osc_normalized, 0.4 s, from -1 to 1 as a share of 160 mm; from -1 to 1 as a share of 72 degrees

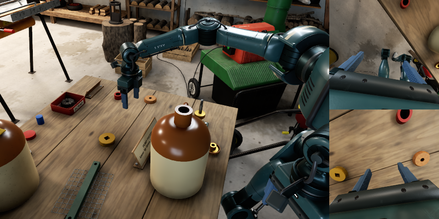R 545 -478 72, 0 -1 -100, -66 -75 1, 74. L 358 202 200, 0 0 -100, 0 -100 0, 110. Base. Camera 682 397 665, -25 -77 -58, -96 28 4

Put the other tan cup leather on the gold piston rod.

[0.000, 0.000, 0.000, 0.000, 0.000, 0.000, -0.35, 0.000, 0.000, 0.000, 0.000, 0.000, 0.000, -1.00, -0.030, 0.053, -0.137]
